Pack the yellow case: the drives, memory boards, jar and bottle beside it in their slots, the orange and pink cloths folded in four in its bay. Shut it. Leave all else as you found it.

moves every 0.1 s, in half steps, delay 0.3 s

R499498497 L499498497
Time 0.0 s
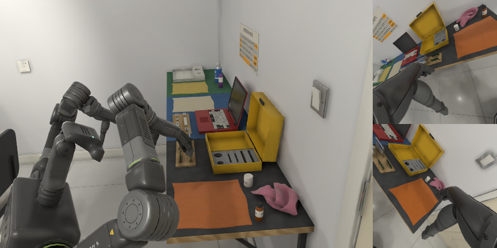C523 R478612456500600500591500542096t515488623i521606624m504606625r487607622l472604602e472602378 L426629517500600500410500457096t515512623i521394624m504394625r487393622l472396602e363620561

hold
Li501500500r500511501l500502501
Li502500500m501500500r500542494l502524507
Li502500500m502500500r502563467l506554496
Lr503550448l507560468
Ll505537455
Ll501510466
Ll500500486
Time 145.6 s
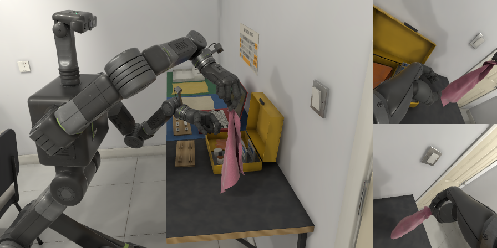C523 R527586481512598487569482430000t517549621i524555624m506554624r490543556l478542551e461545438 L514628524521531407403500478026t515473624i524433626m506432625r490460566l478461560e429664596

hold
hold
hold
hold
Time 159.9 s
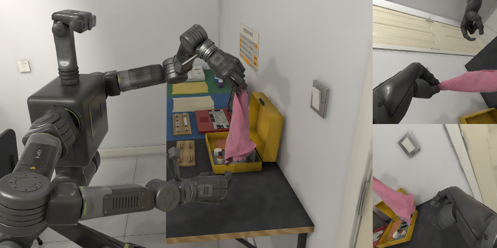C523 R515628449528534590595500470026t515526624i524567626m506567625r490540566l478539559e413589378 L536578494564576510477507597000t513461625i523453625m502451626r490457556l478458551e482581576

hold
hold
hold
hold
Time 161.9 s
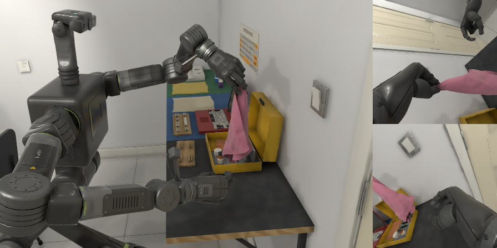C523 R515628449528534590595500470026t515526624i524567626m506567625r490540566l478539559e413589378 L536578494564576510477507597000t513461625i523453625m502451626r490457556l478458551e482581576

hold
hold
hold
hold
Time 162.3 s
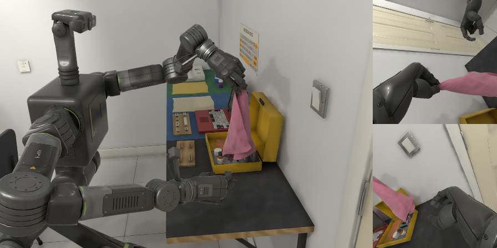C523 R515628449528534590595500470026t515526624i524567626m506567625r490540566l478539559e413589378 L536578494564576510477507597000t513461625i523453625m502451626r490457556l478458551e482581576

hold
hold
hold
hold
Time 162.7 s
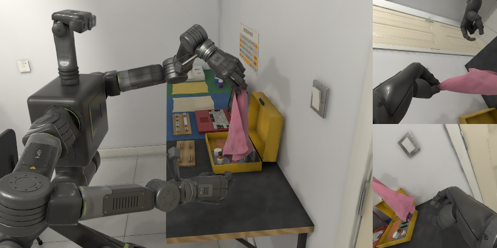C523 R515628449528534590595500470026t515526624i524567626m506567625r490540566l478539559e413589378 L536578494564576510477507597000t513461625i523453625m502451626r490457556l478458551e482581576

hold
hold
hold
hold
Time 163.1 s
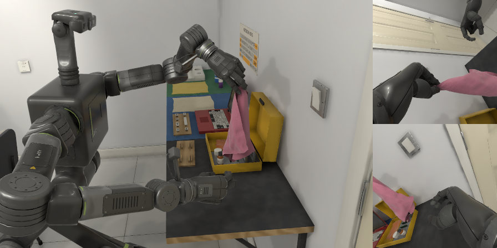C523 R515628449528534590595500470026t515526624i524567626m506567625r490540566l478539559e413589378 L536578494564576510477507597000t513461625i523453625m502451626r490457556l478458551e482581576

hold
hold
hold
hold
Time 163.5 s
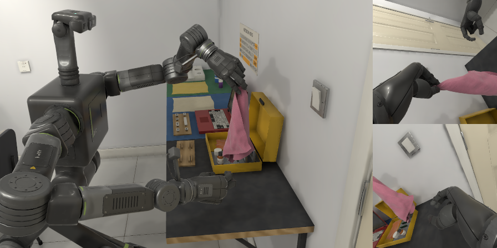C523 R515628449528534590595500470026t515526624i524567626m506567625r490540566l478539559e413589378 L536578494564576510477507597000t513461625i523453625m502451626r490457556l478458551e482581576

hold
hold
hold
hold
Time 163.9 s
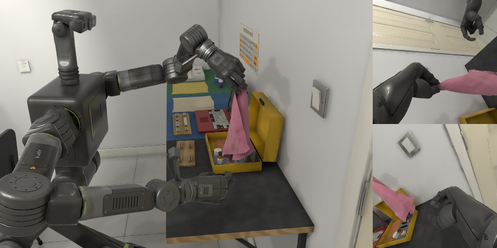C523 R515628449528534590595500470026t515526624i524567626m506567625r490540566l478539559e413589378 L536578494564576510477507597000t513461625i523453625m502451626r490457556l478458551e482581576

hold
hold
hold
hold
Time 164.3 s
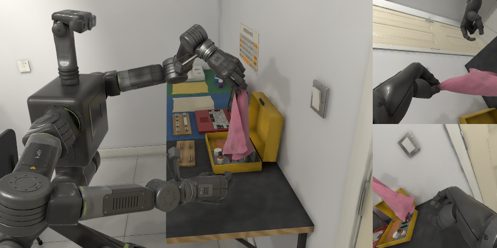C523 R515628449528534590595500470026t515526624i524567626m506567625r490540566l478539559e413589378 L536578494564576510477507597000t513461625i523453625m502451626r490457556l478458551e482581576

hold
hold
hold
hold
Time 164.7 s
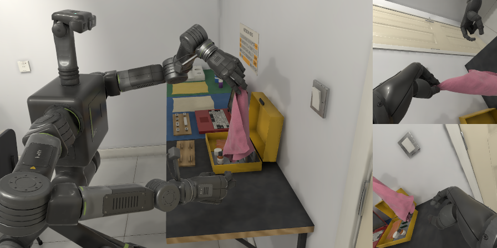C523 R515628449528534590595500470026t515526624i524567626m506567625r490540566l478539559e413589378 L536578494564576510477507597000t513461625i523453625m502451626r490457556l478458551e482581576

hold
hold
R500496511497500501500t500499500i500501500m500501500e499514502 L499498502500502500500
R504494512493504501500e496530499
R507490514487508506500e497538501 L499498504500506500500
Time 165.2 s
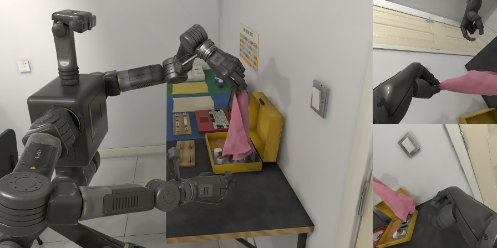C523 R515628449528534590595500470026t515526624i524567626m506567625r490540566l478539559e413589378 L536578494564576510477507597000t513461625i523453625m502451626r490457556l478458551e482581576

R517482516480514507500e508530501 L496496505500510500500
R526474526476512512500e536514508 L496496505500516500500e498500510
R539470533476508516500 L498498506500520500500
R545472538487496523500 L500496506498520499500
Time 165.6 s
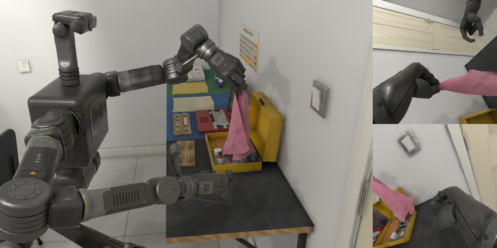C523 R516628450530538587595501467028t515526624i524568626m506568625r490540566l478539559e413594378 L537578494564577509479506597000t513461625i523453625m502451626r490457556l478458551e482582576

R548478537497486529500 L498500506498520499500
R550482531506476533500 L499498504500520500500
R550482531512472535500 L499496504500520500500
R549482533514470534500 L497496503500520500500
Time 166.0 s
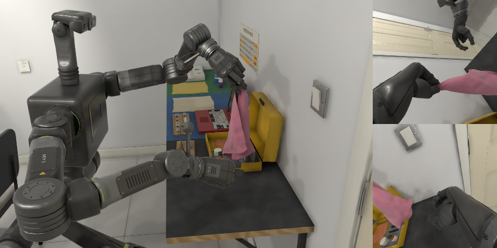C523 R523624455528553580593506463028t515526624i524568626m506568625r490540566l478539559e422595380 L536578494564577501490507599000t513461625i523453625m502451626r490457556l478458551e482583578

R549482535514470534500 L498498506500520500500
R543484532515472532500 L498498506500522500500
R536486528513476527500 L498498506500522500500
R524490520510484519500 L497498503500520500500
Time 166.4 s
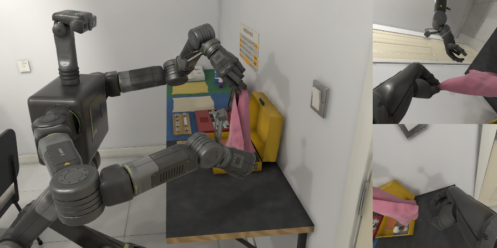C523 R532621461501552585593530481028t515526624i524568626m506568625r490540566l478539559e439592387 L537578494564576492504507600000t513461625i523453625m502451626r490457556l478458551e482584579

R514492512504490510500 L497496503500516500500
L497496503500512500500
L497498503500508500500
R497498501500500500500 L497498503500506500500
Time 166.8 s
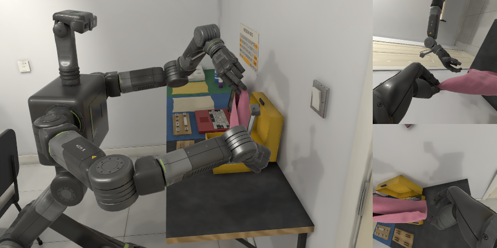C523 R539618467477542588588548500028t515526624i524568626m506568625r490540566l478539559e453594398 L537578494562577483518507598000t513461625i523453624m502451626r490457556l478458551e482586579

hold
hold
hold
hold
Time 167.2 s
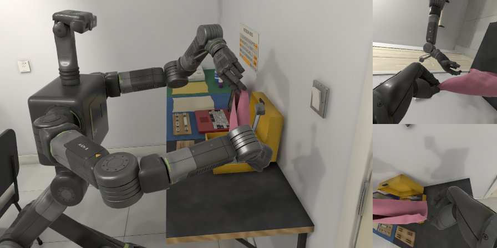C523 R539618467475541588587549502028t515526624i524568626m506568625r490540566l478539559e455594400 L536578494561577479525506597000t513461625i523454624m502451626r490457556l478458551e483586579

hold
hold
hold
hold
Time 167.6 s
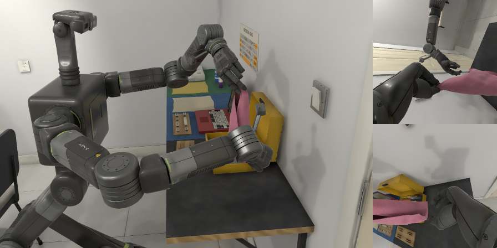C523 R540618467475541588587550502028t515526624i524568626m506568625r490540566l478539559e455594400 L536578494561577479525506597000t513461625i523454624m502451626r490457556l478458551e483586579

R497496501
hold
hold
hold
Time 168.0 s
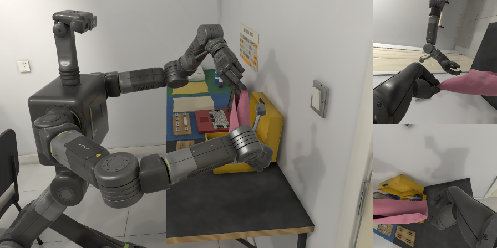C523 R540618467475541588587550502028t515526624i524568626m506568625r490540566l478539559e455594400 L536578494561577479525506597000t513461625i523454624m502451626r490457556l478458551e483586579

R499498502
hold
hold
hold
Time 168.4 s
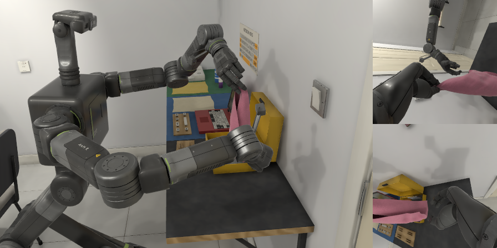C523 R539618467475541588587550502028t515526624i524568626m506568625r490540566l478539559e455594400 L536578494561577479525506597000t513461625i523454624m502451626r490457556l478458551e483586579

hold
hold
hold
hold
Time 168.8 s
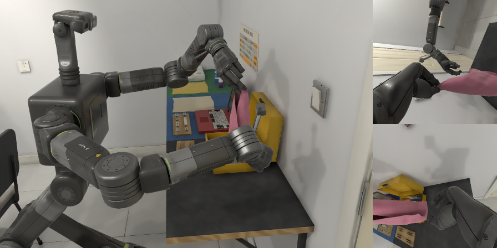C523 R540618467475541588587550502028t515526624i524568626m506568625r490540566l478539559e455594400 L536578494561577479525506597000t513461625i523454624m502451626r490457556l478458551e483586579

R491498507500506500500
R482502512500512500500
R468504521500520500500
R461508532500524500500
R463512543500520500500
